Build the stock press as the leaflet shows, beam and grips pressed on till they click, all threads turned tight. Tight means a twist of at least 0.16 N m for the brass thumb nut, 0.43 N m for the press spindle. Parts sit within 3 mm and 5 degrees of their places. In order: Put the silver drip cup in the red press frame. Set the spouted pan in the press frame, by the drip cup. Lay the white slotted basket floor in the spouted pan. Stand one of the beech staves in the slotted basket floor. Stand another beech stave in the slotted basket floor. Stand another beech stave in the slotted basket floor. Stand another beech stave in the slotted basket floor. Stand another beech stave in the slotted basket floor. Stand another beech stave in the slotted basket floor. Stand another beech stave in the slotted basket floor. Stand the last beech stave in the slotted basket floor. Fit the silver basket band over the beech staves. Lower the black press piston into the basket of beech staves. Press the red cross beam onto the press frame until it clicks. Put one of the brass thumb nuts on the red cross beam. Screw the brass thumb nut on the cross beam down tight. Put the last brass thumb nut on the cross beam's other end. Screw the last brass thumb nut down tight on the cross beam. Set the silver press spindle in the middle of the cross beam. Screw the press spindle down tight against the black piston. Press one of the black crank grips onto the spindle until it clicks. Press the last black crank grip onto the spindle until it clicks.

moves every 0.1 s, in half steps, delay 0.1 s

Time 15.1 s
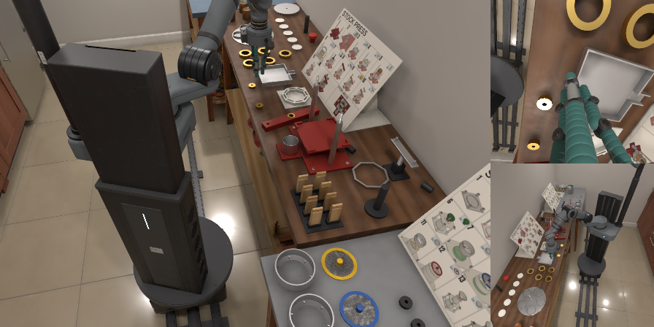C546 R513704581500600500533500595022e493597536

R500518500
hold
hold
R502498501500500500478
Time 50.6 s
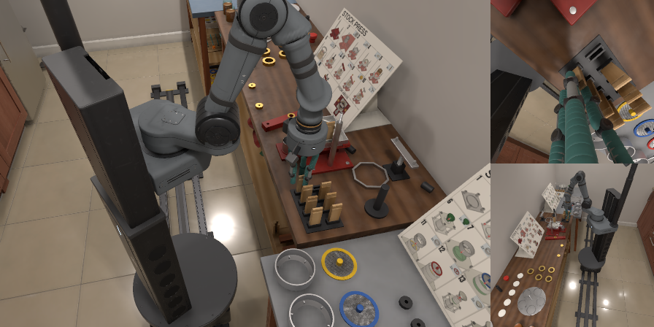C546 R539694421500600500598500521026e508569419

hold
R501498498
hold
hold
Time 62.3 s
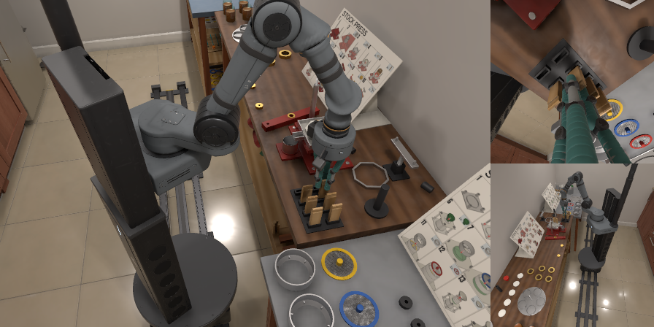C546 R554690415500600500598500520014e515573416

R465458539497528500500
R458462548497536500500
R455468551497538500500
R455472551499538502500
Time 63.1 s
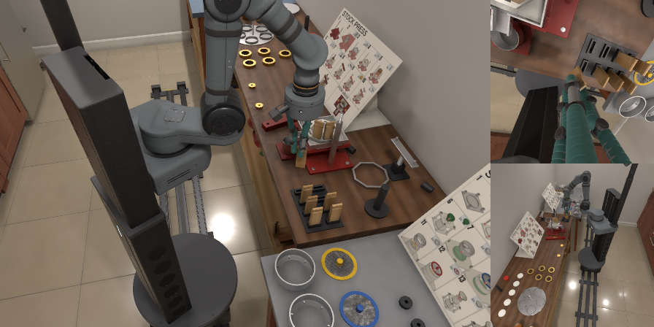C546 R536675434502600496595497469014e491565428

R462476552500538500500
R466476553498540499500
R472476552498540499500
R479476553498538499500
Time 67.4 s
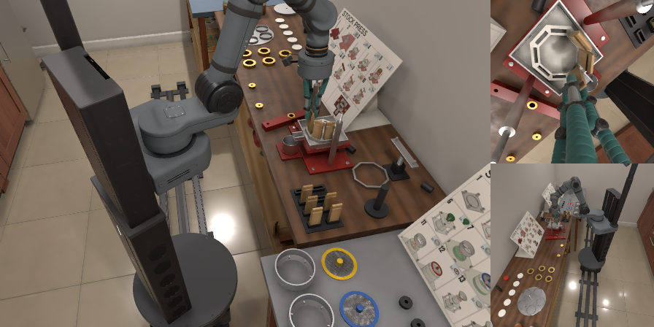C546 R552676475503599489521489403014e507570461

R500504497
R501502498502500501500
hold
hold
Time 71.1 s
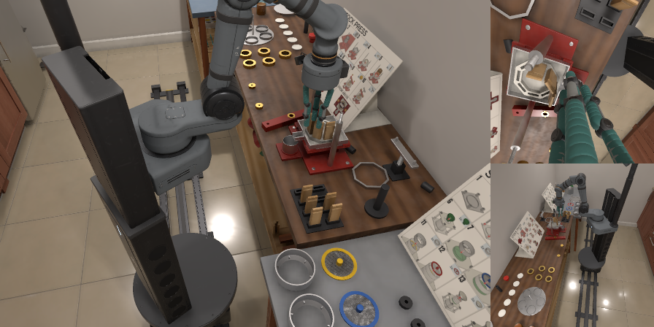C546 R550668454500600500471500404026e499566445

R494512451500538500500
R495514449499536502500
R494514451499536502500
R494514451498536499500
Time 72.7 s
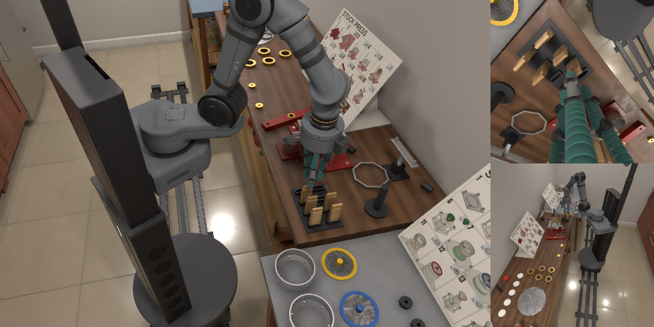C546 R546684413500600501402500478026e506568428

hold
hold
hold
hold
R499508502
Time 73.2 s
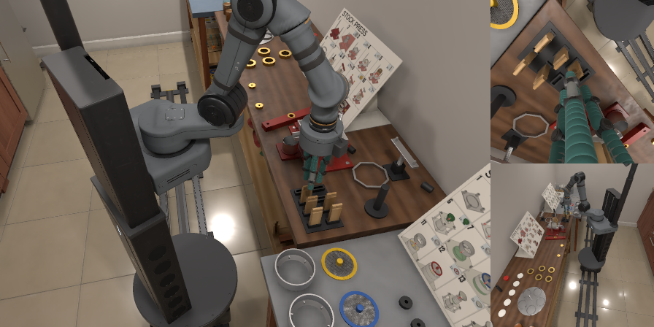C546 R546685412500600500402500479026e507569427

R500518500
R500532500
R500538500
R500534500
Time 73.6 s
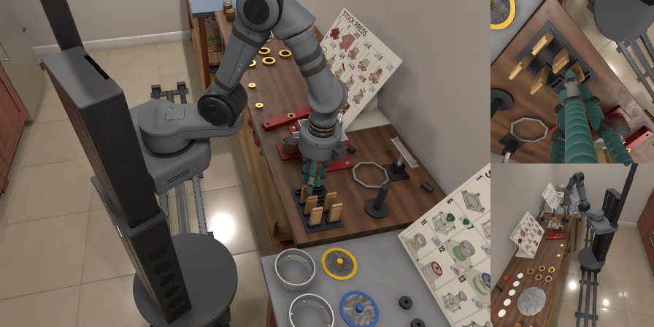C546 R546690413500600500402500479026e510570426

R501522498500500500500
R500510500
R500502500500500500474
hold
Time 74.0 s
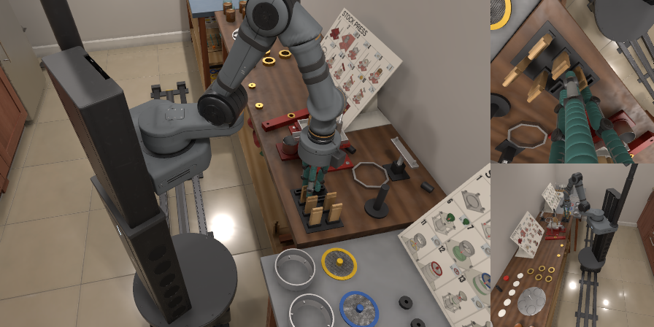C546 R546694412500600500402500479026e514572425

R500498500
hold
hold
hold
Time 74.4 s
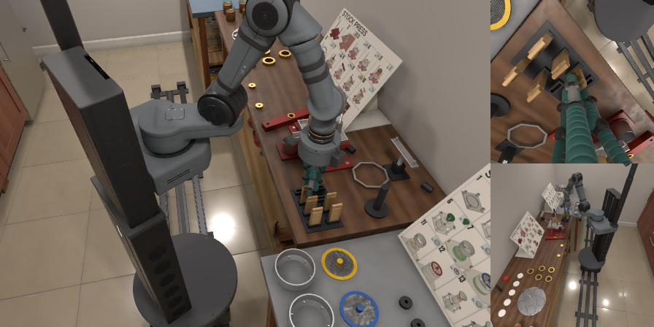C546 R546694413500600500402500479015e514572425

hold
hold
R500498500
R500488500
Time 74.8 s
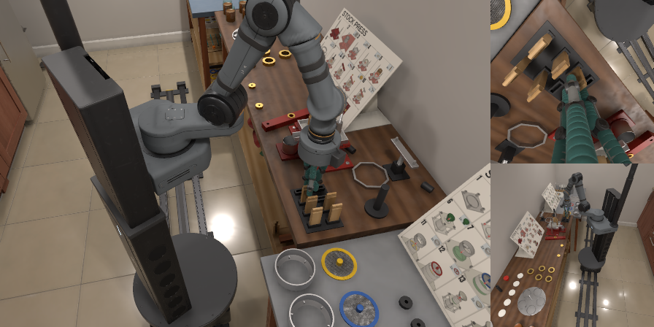C546 R546694413500600500402500479014e514572425

R500472500
R500448503
R502428510500498500500
R504414527499492502500
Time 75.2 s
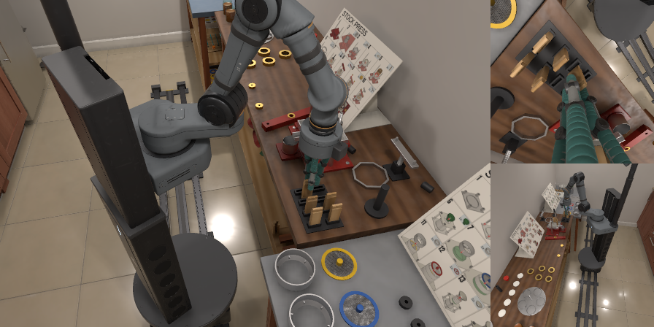C546 R546685413500600500402500479014e509569427

R507410545497486503500
R510418563497480503500
R514430577499476504500
R515442588499474504500
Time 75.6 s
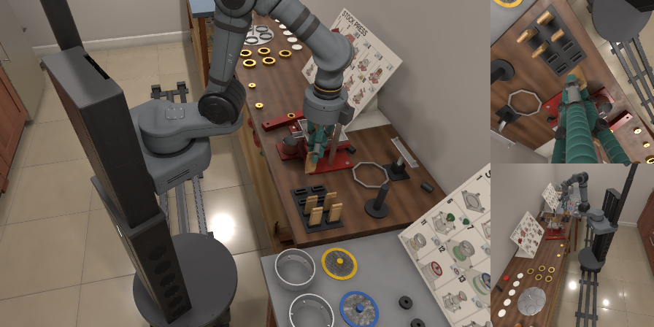C546 R547667423500600498405499468014e498566435

R514452595499472504500
R516462602497468503500
R518472603497468503500
R518478603499468504500
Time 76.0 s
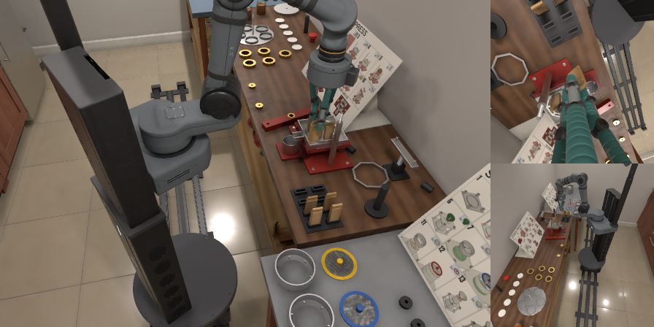C546 R551657444498600496415496448014e496566443

R518482603499468504500
R517486605499468504500
R515494607499466504500
R515506601499468504500
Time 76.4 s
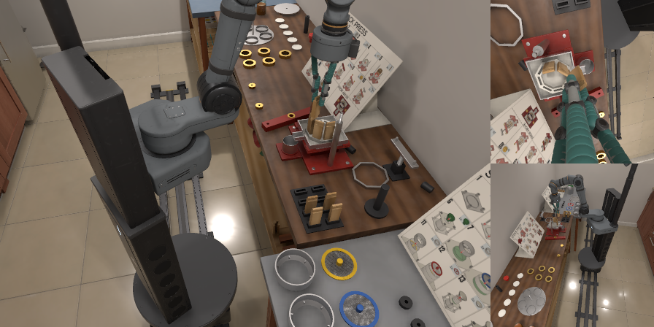C546 R554653466495600493430492429014e502568453

R514518590500472503500
R509536565502480501500
R503554534502486501500
R499570510
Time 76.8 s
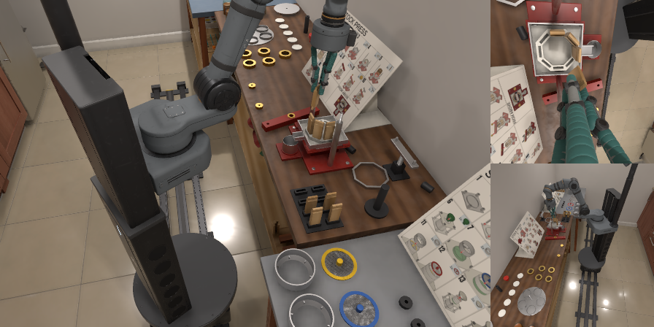C546 R556659483494599491444489418014e509572464

R497576497
R495560493
R497536495
R498514496
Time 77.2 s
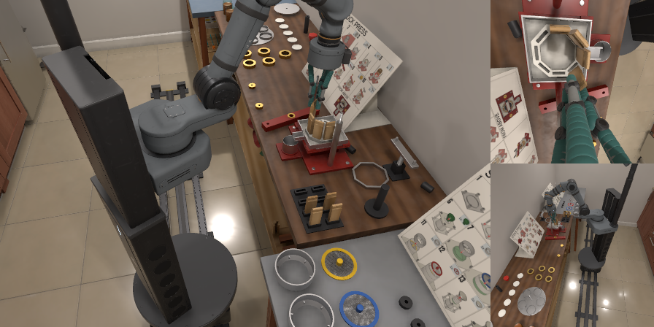C546 R556673483494599491446489417014e513574467

hold
R500500500
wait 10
R501504498
R501506498500498500500
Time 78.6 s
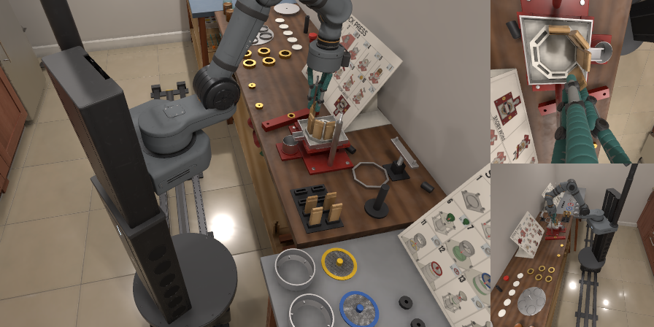C546 R556674483494599491446489417014e513574467

R501508498
R501508498
R500506500
R500502500
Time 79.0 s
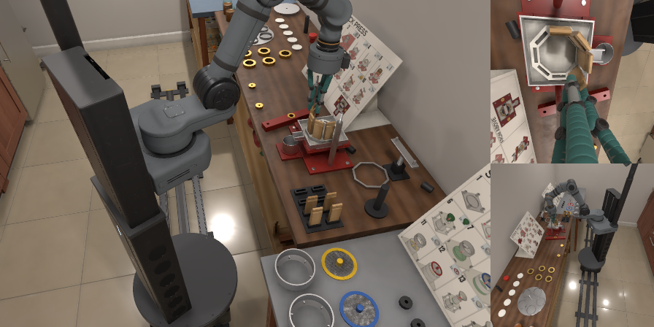C546 R556676482494599491446489416014e514575467

hold
R502500501
R502502501
R500502503
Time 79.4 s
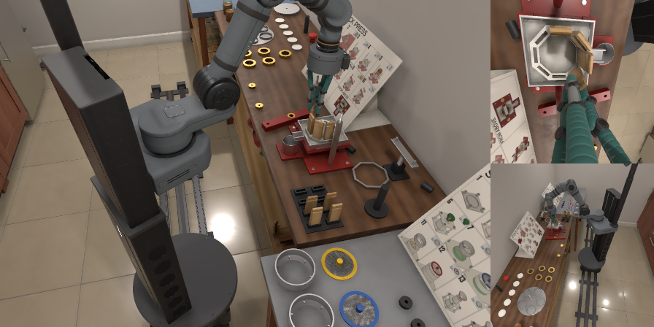C546 R556676483494599491446489416014e514575467

R502504501501500498500
R500504500503500497500
R498504499
hold
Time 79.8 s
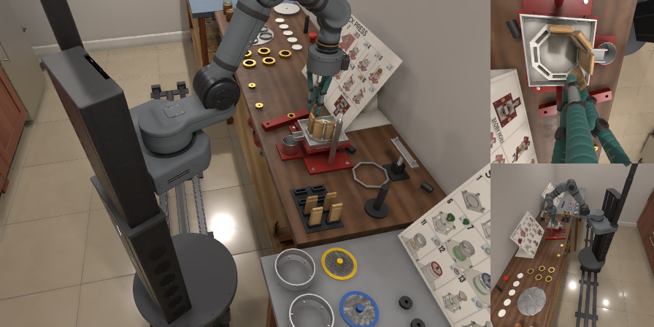C546 R556677483495600492446491416014e514575467

R500500500
hold
hold
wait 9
R498502496505500497500
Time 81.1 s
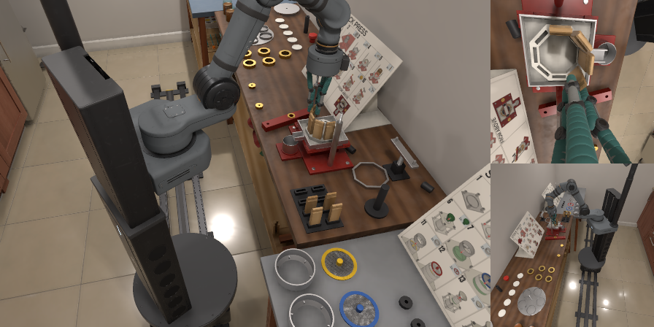C546 R556677483495600492446491416014e513574467

R497504495511500493500
R494504492511502493500
R495504493507502495500
R498506496504500498500
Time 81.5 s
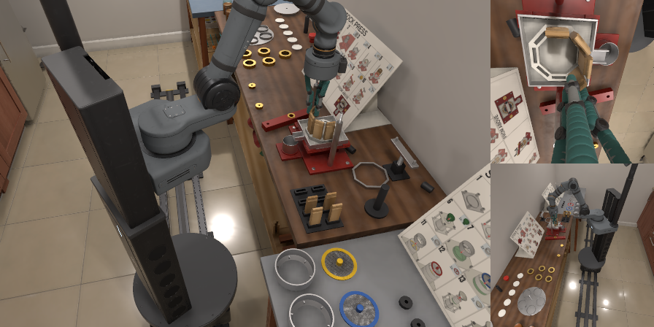C546 R555678481500600499445499416014e511572464

R498506499502500501510
R498504499500500500509
hold
hold
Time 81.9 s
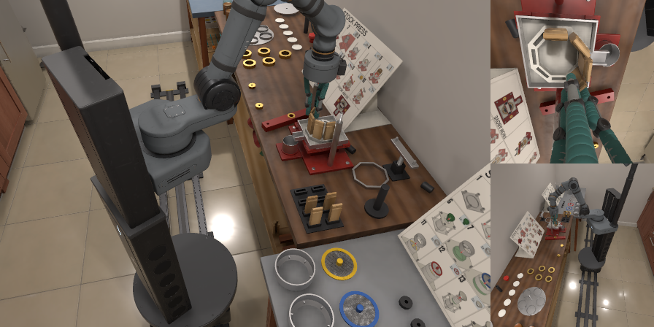C546 R555679481500600500445500416022e510572463

R502498501
R502486501
R500472500
R498456496
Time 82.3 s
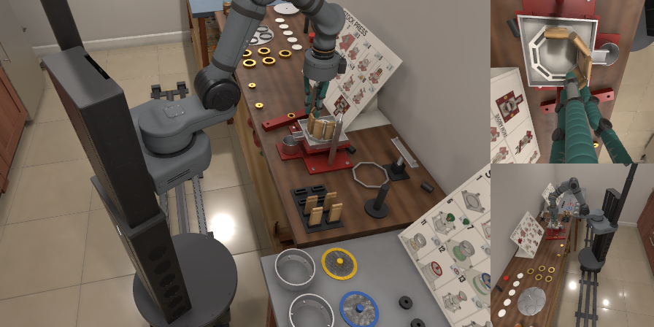C546 R555677481500600500445500416023e510572462

R497446487500504500500
R496452461500512500500
R492468431499520502503
R491490407500526503500
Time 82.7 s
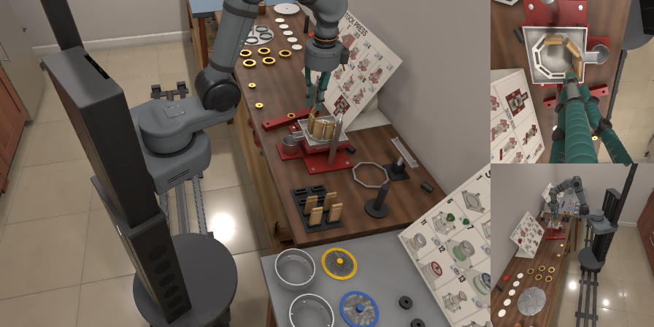C546 R554667475501600500441500419023e504569459

R489506395500530503500e488490443
R489516392500532500500
R490520390500532500500
R491522391499532502500
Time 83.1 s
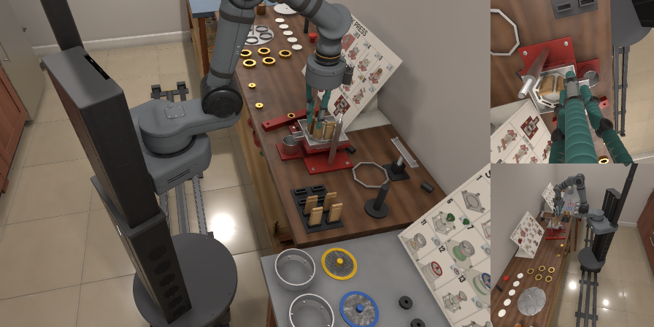C546 R552668453500600501424501435026e501567447

R496524392499532502500
R501526392497532500500
R509524393497532500500
R520524397500532500500
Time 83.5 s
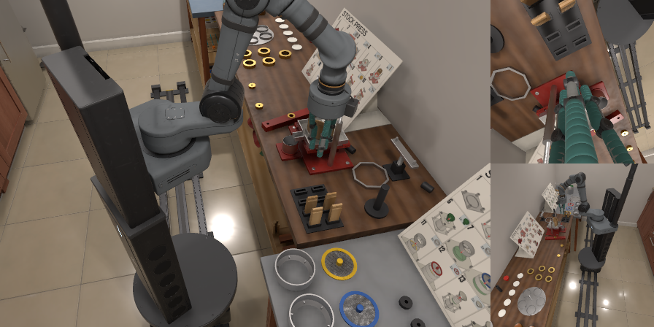C546 R552674430500600500411500455026e503567437

R533526400500530500500
R539532410497526500500
R536536429497522500500
R525534458498514499500
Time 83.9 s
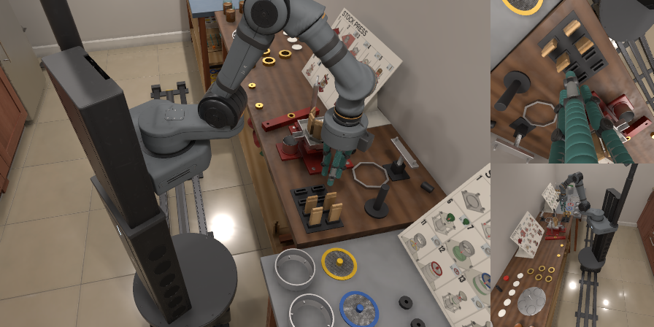C546 R559680409499600501403499475026e513571425

R511528483
R503516497
R500504500498500499500
hold
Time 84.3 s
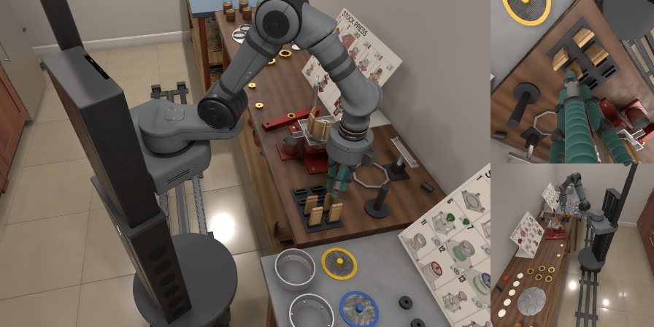C546 R561685405499600500402499479026e519574421

hold
R500508503
R500518503
R502532501
R503538500
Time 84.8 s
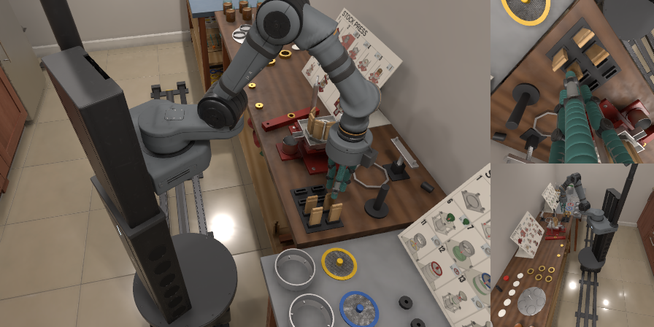C546 R561687406499600500402499479026e520574421

R500534500498502499500
R500522500
R500510500
R500502500501500498474
